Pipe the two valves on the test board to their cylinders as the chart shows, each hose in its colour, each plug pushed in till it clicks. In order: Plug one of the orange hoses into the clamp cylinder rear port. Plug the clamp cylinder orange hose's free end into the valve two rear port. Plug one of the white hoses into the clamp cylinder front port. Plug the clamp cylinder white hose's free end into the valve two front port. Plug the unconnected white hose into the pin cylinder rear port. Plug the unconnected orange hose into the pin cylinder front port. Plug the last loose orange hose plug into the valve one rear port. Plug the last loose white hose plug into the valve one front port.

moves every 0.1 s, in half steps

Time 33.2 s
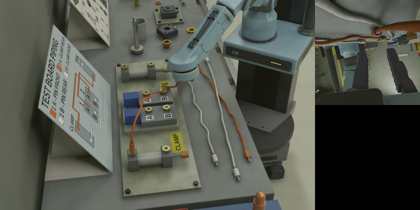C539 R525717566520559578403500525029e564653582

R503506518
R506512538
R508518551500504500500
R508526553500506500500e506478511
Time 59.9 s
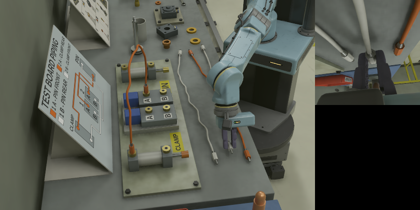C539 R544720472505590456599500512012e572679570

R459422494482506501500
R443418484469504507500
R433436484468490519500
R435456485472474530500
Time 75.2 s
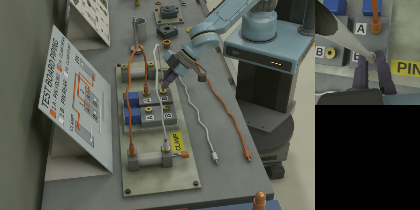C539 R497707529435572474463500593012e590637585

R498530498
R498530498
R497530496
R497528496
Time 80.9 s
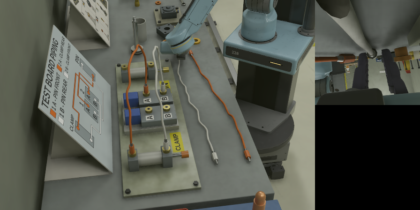C539 R516726608506571570400500509021e561631600

hold
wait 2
R500500500500500500478
hold
hold
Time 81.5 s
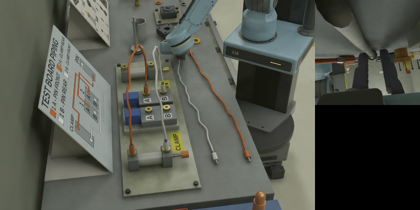C539 R516726608506571570400500509014e561631600

hold
hold
hold
R500492498
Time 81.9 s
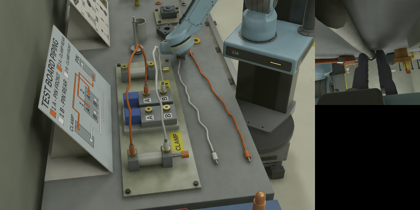C539 R516726608506571570400500509013e561631600

R499478496
R492460489496504501500
R485444478488514502500
R475438467478524503500
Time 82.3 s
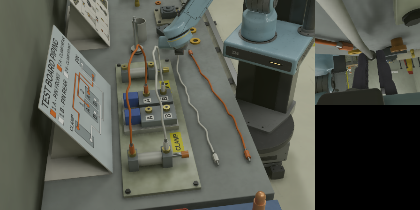C539 R514718605509574567401500513013e562627603

R467444456467534507500
R458450448461540512500
R455458444462542514500
R451462441462544516500
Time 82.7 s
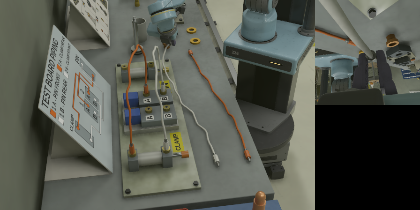C539 R506707594518589541408499540013e558624611

R449466439462542520500
R444470437465542523500
R442474438466542527500
R443478442468542529500
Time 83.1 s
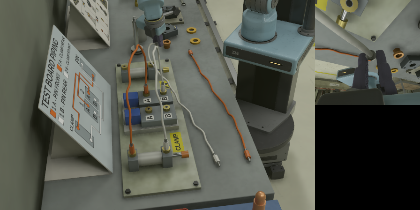C539 R494700580510599512426500567013e555624613

R446480447470542531500e511500490
R444484452473544534500e518500485
R447488457477544536500
R451490467479542537500
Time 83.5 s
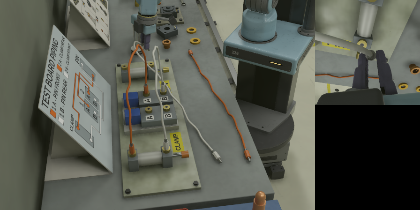C539 R482696570487599493451500587013e558624610

R453494473482542541500
R454498478486544542500
R459502482490542542500
R462506487492542542500
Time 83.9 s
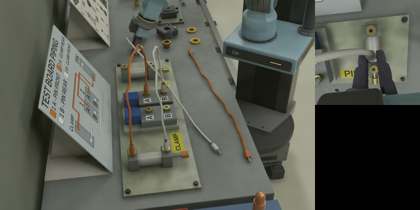C539 R472695565456589492481500598013e565626603

R467510493494542543500
R469514494498540541500
R473520496501532532500
R479524497501520522500
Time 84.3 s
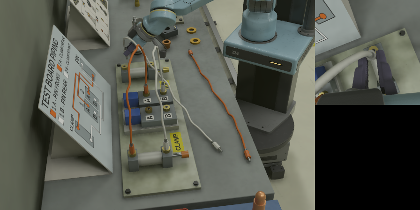C539 R465698564433574507510500599013e573639587

R486526500501508510500
R492520501
R496510501
R500504500500500500500
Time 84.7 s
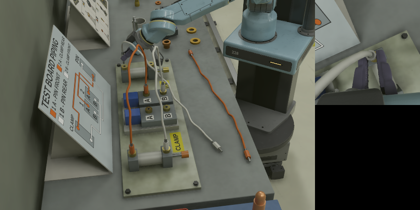C539 R463702564430571510514500599013e573644584

hold
hold
R497504505
R495510507
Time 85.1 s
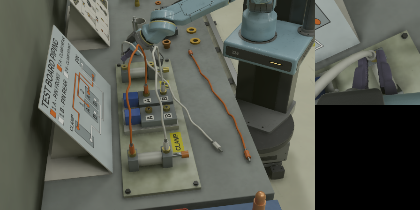C539 R462703565430571510514500599013e573645584

R497512505
R500510500
R500510500
R500514500
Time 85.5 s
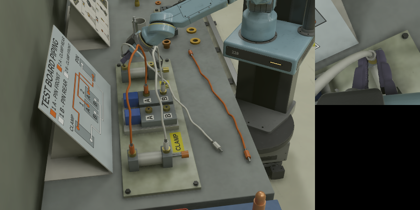C539 R462705565430571510514500599013e572645583

R500518500
R500528500
R498536500
R498546500
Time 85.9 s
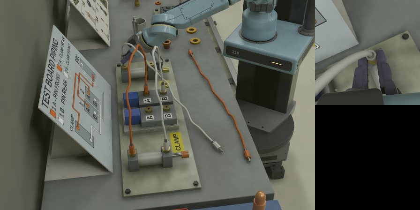C539 R462705565428568509513501599013e573646582

R498550500
R498554500
hold
hold
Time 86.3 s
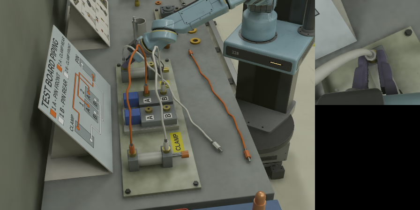C539 R463710565429569510513500599013e573648581

R494508503
R494500503
R494492503
R494488503
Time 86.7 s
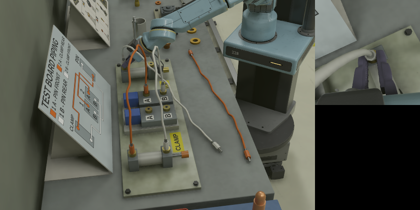C539 R463710565430571510514500599013e572647582

hold
hold
R500500500500500500500
hold
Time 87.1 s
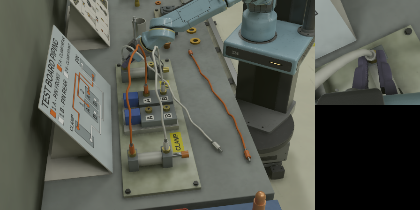C539 R463710565431572509514500599013e571647583

hold
hold
R500500502500500500514
R500500502500500500509
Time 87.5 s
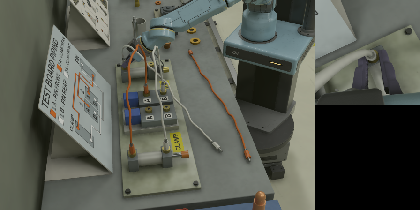C539 R463710565431572509514500599022e571647583

hold
hold
R502494500500500502500
R509484495501500504500
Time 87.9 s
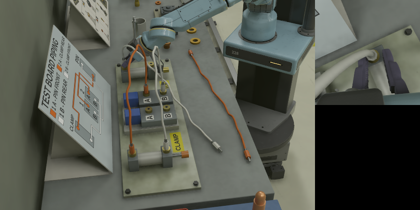C539 R463709565430571509514501599022e572647583

R525474492
R551470492
R570472498501492492500
R577480503501474478500e530418554
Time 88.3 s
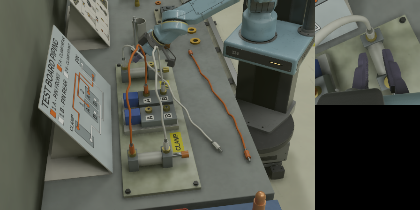C539 R475703563432574506508500600022e581641584

R577488513499462468500
R580492519502456461500
R586490524506452459500
R591490529508452460500
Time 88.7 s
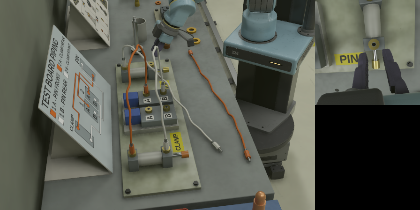C539 R493701568456589489475500597022e580620604

R596490534513452462500
R601490540517450461500
R598492544521452463500
R588494548523452466500
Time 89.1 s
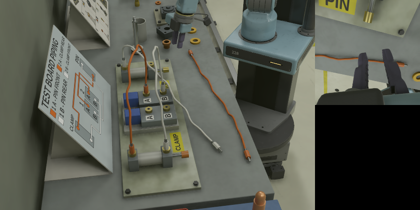C539 R514699576486599491442499581022e579609621

R576496547526452468500
R557498546530452469500
R543500544532450471500
R527502543535452475500
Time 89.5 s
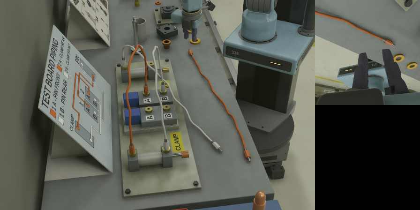C539 R526698586507599511416500555022e578608625

R517504544537452478500
R508510539538452482500
R501514536538452486500
R501518534541452490500
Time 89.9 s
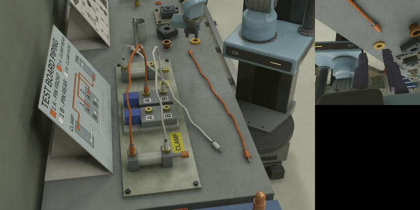C539 R527701595509591541402500521022e575611620

R503522534540452494500e510522458
R505530532540452498500
R506538527538456500500
R505548521529466502500
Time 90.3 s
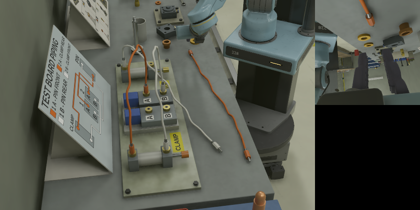C539 R528708602492575566401500487022e578616611

R505554518519476503500
R503548510510488502500
R503534504
R500516500
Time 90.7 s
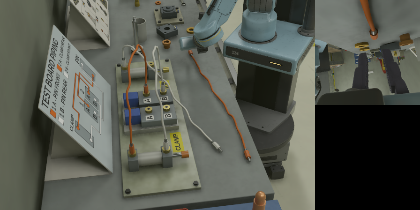C539 R529717604485570570402500479022e578621604

R500504500
hold
hold
R495508509
R491518520
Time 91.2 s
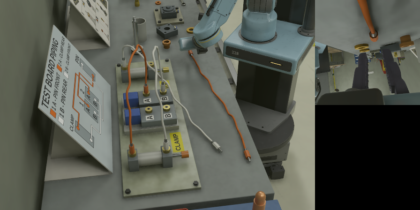C539 R528718605485570569402500480022e577621604

R489528524
R491532520
R494530511
R499524506
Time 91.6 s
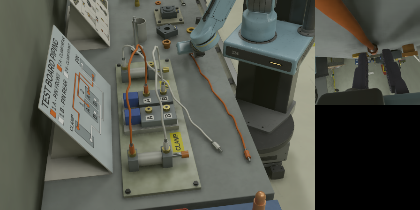C539 R527725608486570570402500480022e575624602

R500514502
R500508500
hold
hold
hold
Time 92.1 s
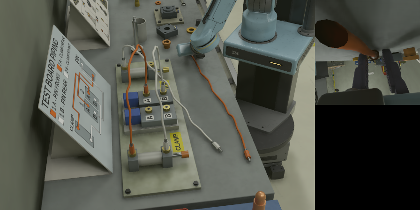C539 R527726608485570569402500480022e574625600

R500500500500500500478
hold
hold
hold
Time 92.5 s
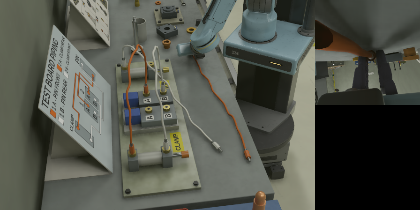C539 R527726608485570569402500480013e574625600

hold
hold
R500492498
R498476498
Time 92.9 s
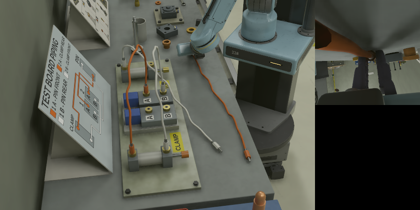C539 R527726608486570569402500480012e574625601

R495458491494506499500
R491442479486516498500
R483438470477528497500
R480444460467538499500
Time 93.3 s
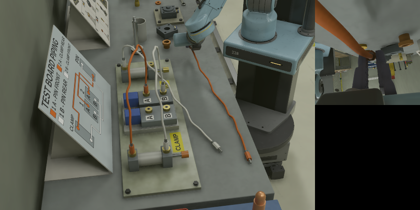C539 R525714604494577563400499491012e574619608

R475454455462542500500
R473458451458544502500
R468462448458546506500
R464466445459546510500
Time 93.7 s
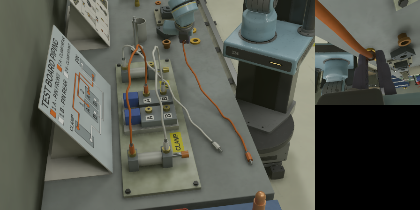C539 R519705593509593537403500524012e570615616

R461470443462546514500
R462474445462546518500
R462478449463544522500
R458480452465544525500
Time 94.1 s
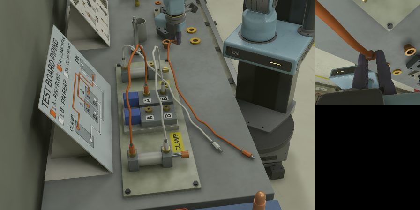C539 R510699581504600506417500556012e569613620

R459486457468544527500
R460490461470544529500
R461490469472544532500
R462494473475546534500
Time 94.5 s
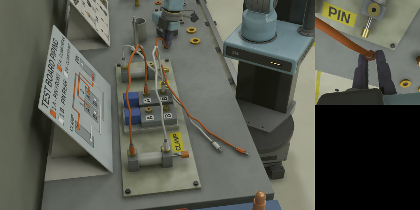C539 R501696573481597487440500580012e572612620

R464498477479546535500e542506470
R465502481482544539500e550514452
R467506485486544541500
R470510490488546540500
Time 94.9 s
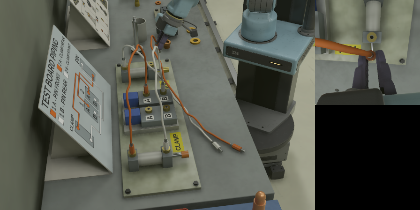C539 R493696569451586485471500596012e582615611

R473514492491542538500
R475518494497534533500
R479524495499522522500
R485526496499510510500
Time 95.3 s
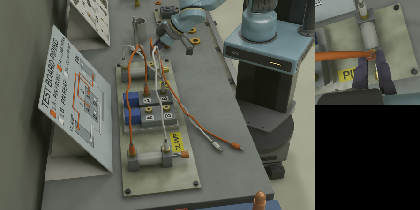C539 R488700568431572497496500600012e592628593

R490520501
R496512501500500502500
hold
hold
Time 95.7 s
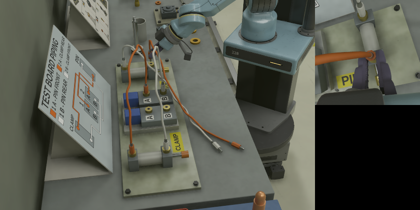C539 R486703568429571498498500600012e592630591

hold
R500506500
R498512500
R498516500
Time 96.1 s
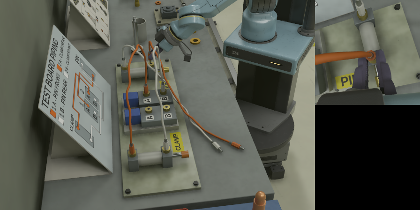C539 R486705568429571498498500600012e591631590

R500516500
R500518500
R500524500
R500532500
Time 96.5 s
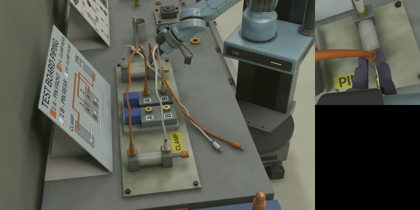C539 R487708568429570498498500600012e591632589

R498534500
R498528500
R498526500
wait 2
R496518501
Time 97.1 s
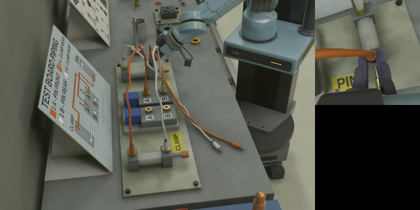C539 R487709568428569498497500600012e591634588

R496508501
R496502501
R498498500
R498496500
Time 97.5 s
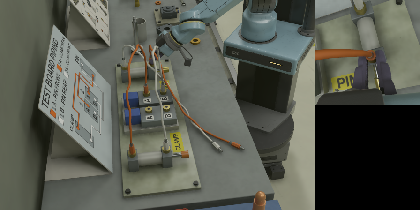C539 R487709568429571498498500600012e591633589

hold
hold
R500500500
hold
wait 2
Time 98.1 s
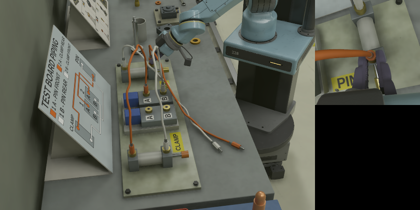C539 R486709568429571498498500600012e591633589

R500500500500500500515
R500500500500500500509
hold
hold
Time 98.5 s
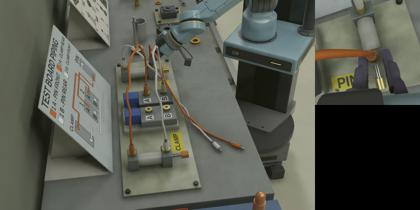C539 R487709568429571498498500600021e591633589

R504496499
R512490496
R527482494
R552474498500500498500
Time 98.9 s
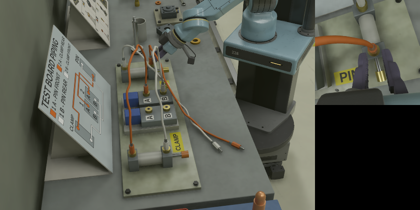C539 R491706567429571498497500600021e594632589

R572472497501504490500
R577478491500514472500e523464535
R574486481499522454500e484456545
R572488469496526446500e467468535
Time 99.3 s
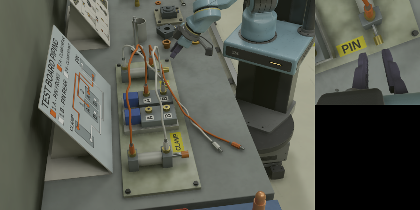C539 R508701564449586504509500600021e600624596

R576488450494526444500
R577490430492526445500
R574492414488526445500
R568496399484526446500
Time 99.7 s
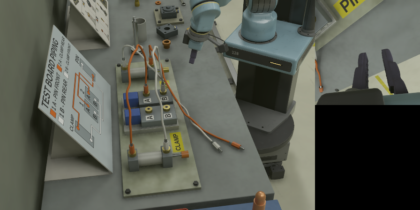C539 R524699548487599503528501596021e592624597

R558496386482526446500
R543500378481524450500
R532504372479522453500
R526510373477520455500
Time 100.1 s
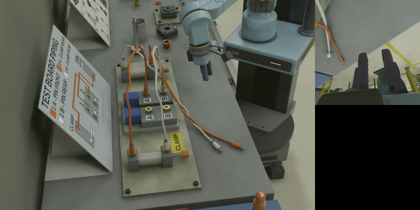C539 R533698521522597489545500589021e578637588

R520514376475522457500
R522520375473522457500
R523528379472522458500
R527538385468524458500
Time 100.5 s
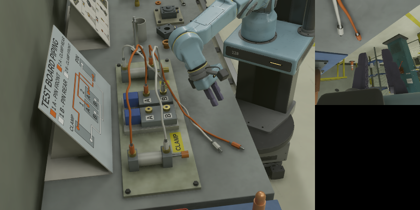C539 R538703495547582466559500581021e563659580

R529548395466524461500
R525554420473518470500
R514556447483510480500
R508544471491506491500
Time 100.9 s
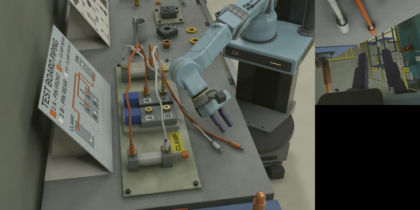C539 R543714480556565449568500574021e557677576

R502534488
R499516496
hold
R498502500
